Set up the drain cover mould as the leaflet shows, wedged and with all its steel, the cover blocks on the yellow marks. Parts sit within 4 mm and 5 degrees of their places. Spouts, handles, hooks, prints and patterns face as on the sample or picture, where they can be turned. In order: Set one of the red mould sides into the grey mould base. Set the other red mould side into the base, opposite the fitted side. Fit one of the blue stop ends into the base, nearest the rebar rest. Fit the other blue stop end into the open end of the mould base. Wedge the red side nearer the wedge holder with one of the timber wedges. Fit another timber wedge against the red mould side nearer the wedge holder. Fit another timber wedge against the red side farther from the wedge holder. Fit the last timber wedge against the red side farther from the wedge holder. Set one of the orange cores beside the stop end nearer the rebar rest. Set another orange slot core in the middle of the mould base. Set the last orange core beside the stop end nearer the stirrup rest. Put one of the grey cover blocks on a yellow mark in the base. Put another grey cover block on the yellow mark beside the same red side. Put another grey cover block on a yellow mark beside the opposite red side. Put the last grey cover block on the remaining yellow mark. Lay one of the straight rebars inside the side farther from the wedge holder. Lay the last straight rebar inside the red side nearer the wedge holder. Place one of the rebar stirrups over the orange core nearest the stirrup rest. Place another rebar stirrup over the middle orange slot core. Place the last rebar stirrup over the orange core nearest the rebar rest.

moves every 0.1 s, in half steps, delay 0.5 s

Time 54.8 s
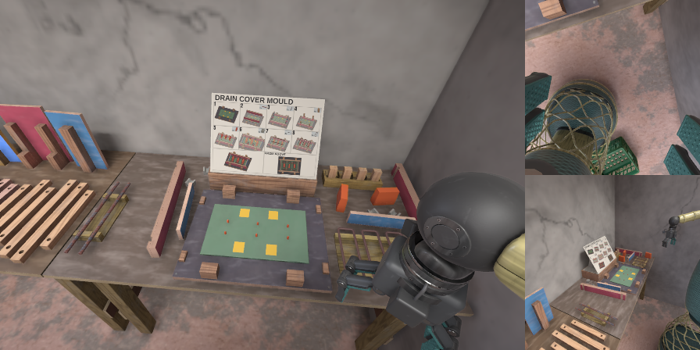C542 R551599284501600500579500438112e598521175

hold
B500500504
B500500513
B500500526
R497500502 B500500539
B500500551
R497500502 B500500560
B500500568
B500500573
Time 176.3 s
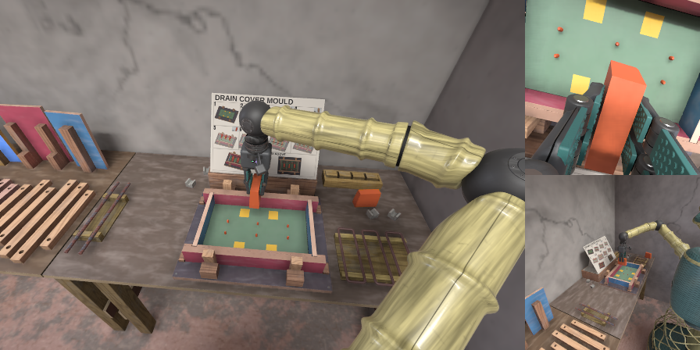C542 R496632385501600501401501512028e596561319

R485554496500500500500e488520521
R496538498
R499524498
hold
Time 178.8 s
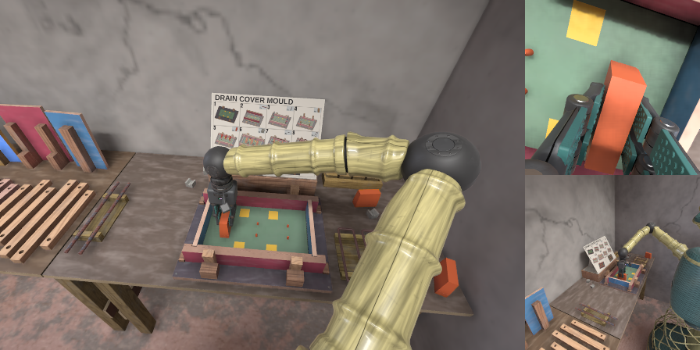C542 R477660379500600501400500508028e583567334

hold
hold
hold
hold
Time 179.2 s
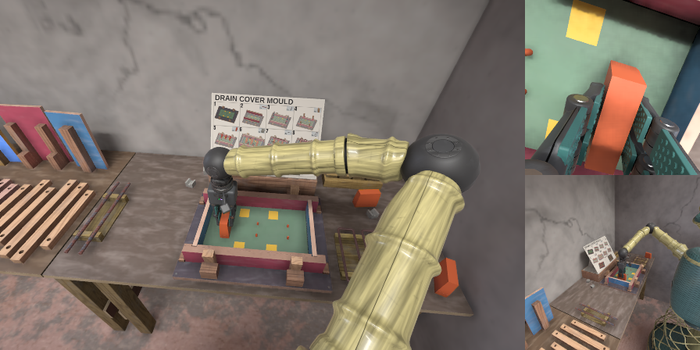C542 R477660379500600502400500508033e583567334

R500486500500502500508
R500470500
R503446500
R510430503500502500500e509474478
R530432507500508500500e524482469
R555446513499514498500e538490461
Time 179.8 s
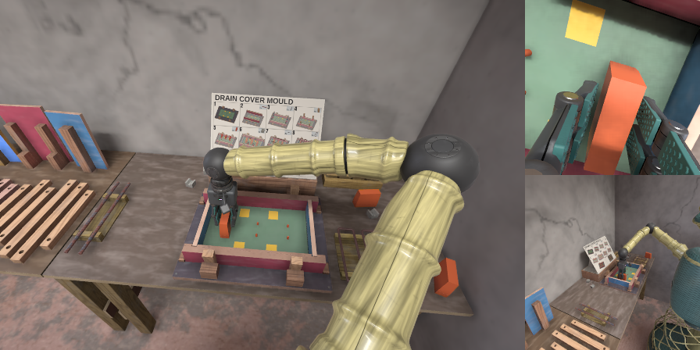C542 R477660379500600501400500509040e583567334

R578468521500522500500e551502454
R595486526500528500500e560512450
R605496526500532500500e559518448
R605500526499534498500e554518449
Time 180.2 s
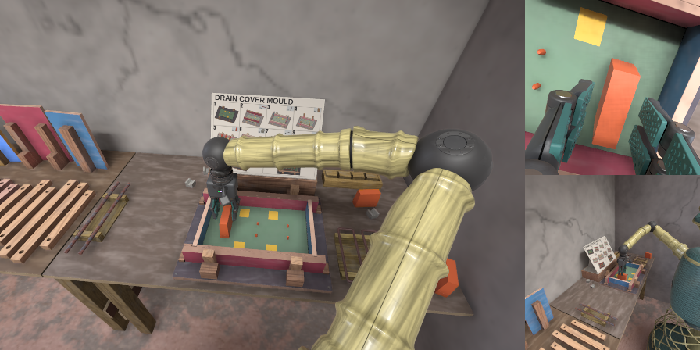C542 R478648379500600502401500510048e586562329

R603500527499536498500e549520453
R603500527499536498500e548522454
R603498527502536499500
R602500526502534499500
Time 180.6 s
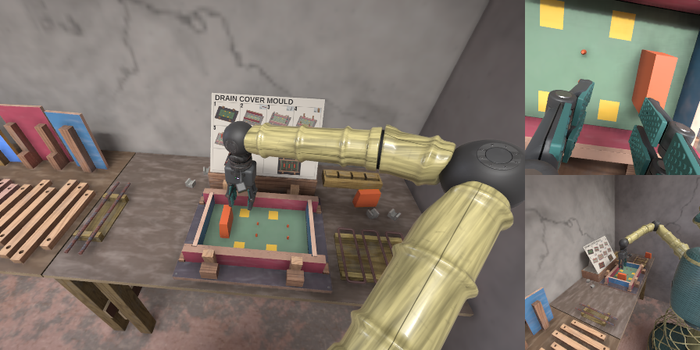C542 R499643385500600501405499531048e598564318

R603498527500534500500e536520458
R603500527499536498500e532522463
R603500527500536497500e527520467
R602500526500534497500e525516466
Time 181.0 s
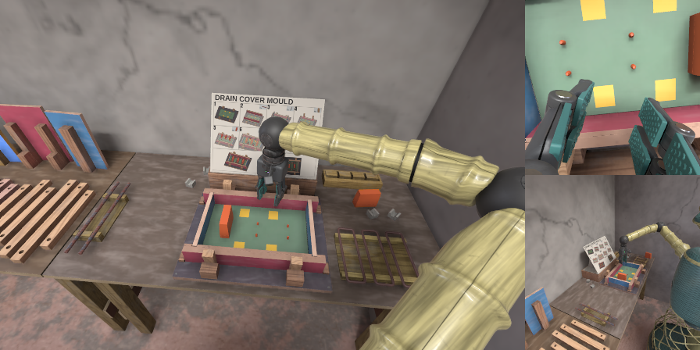C542 R522642390500600501416499555048e609569308

R605498526502536499500e523516468
R603498527500536500500e519518476
R603498527500536500500
R602500528500536497500
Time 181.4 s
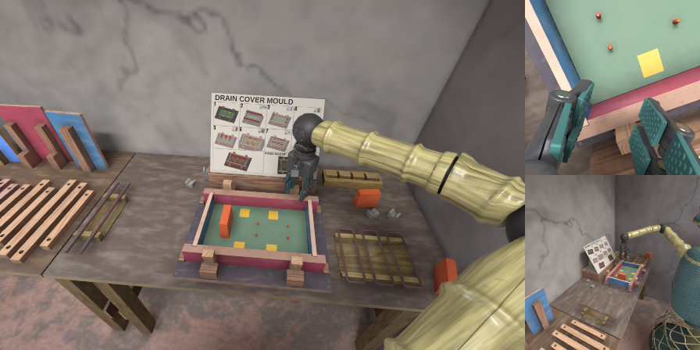C542 R542642395499600501431499573048e616573299

R603498527500534497500
R603498527502534499500e508512491
R603500527502534499500e506514495
R601502527502530499500e503510500
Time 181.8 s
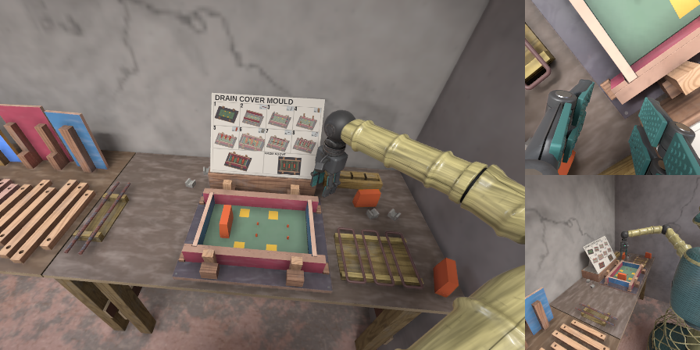C542 R564642401499600501453499588048e620577293

R595506526500524497500e501508504
R580514522500516497500e499510508
R558528517502510499500
R536534511
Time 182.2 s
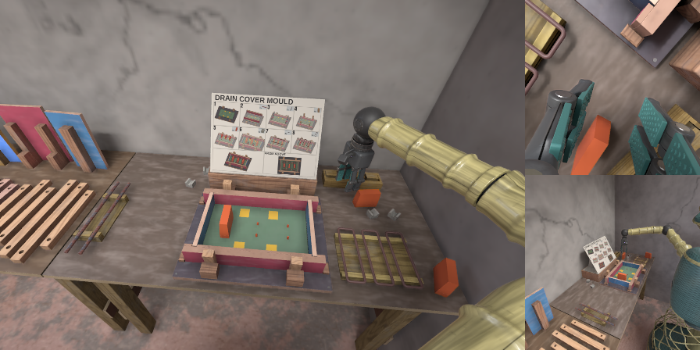C542 R587642407499600501477499597048e622579291

R516528505502502499500
R503520500
R497510500499500498500
hold
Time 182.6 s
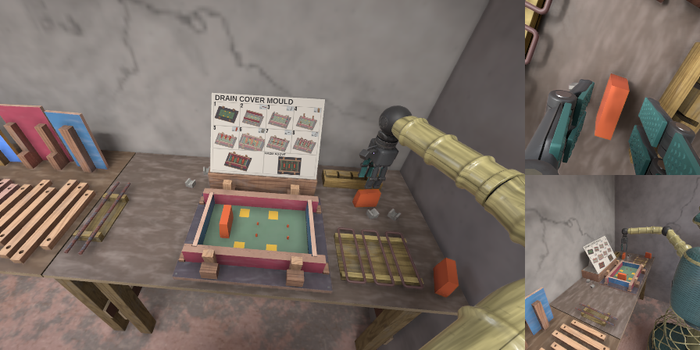C542 R608646412500600501494499600048e622581292

hold
hold
hold
hold
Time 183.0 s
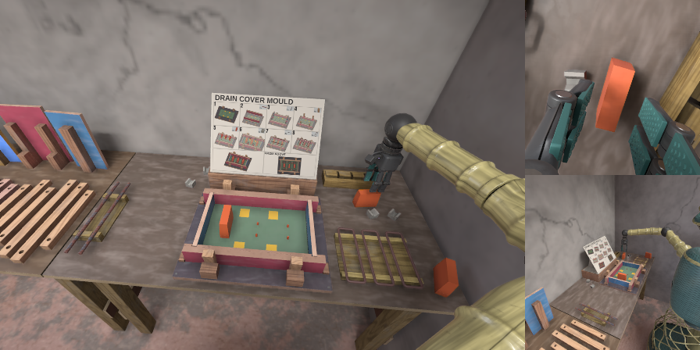C542 R610651413500600501495499600048e622583293

R497496500
hold
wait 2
R497510502
R498520504
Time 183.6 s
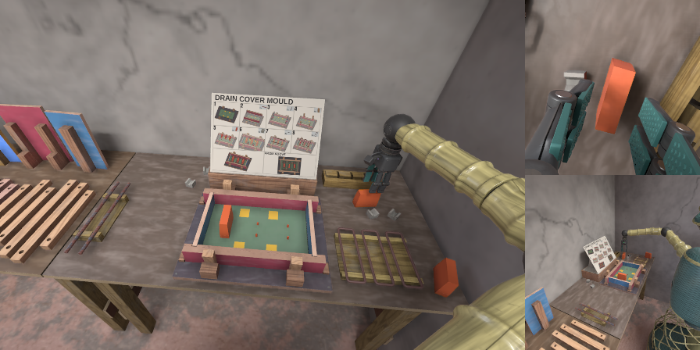C542 R610651413500600501495499600048e622583293

R500526503
R498528501
R498544501
R498560501
R500550500e504522502
